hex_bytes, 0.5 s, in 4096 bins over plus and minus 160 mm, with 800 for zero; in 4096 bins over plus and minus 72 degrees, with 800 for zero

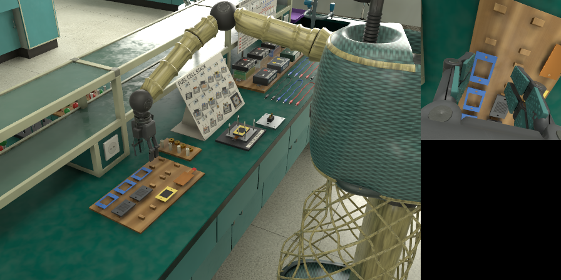R -260 992 1478, 1 100 0, 84 0 -54, 61. Base. Camera 1934, 0 53 85, 100 0 0

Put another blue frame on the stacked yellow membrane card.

6C978AA427FF80080775A800800800
